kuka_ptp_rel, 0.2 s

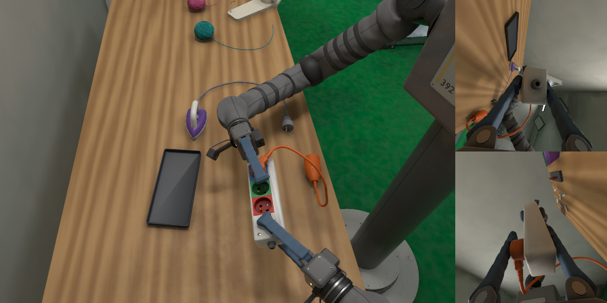R joints 23 29 -24 90 -77 73 4, 537 -60 176, 11 99 6, -25 9 -96, 64. L joints 27 34 -34 97 -80 49 -159, 571 31 166, 30 -95 -8, 23 -1 97, 41. Camera 764 289 845, -22 -56 -80, -92 39 -1

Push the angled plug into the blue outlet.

R: PTP_REL {A1 -0.11, A2 -0.03, A3 -0.03, A4 -0.14, A5 0.03, A6 0.06, A7 -0.27}
R: GRIP(25.1)
L: PTP_REL {A1 -0.42, A2 -0.45, A3 0.54, A4 -0.34, A5 0.81, A6 0.20, A7 -0.53}
L: GRIP(31.8)
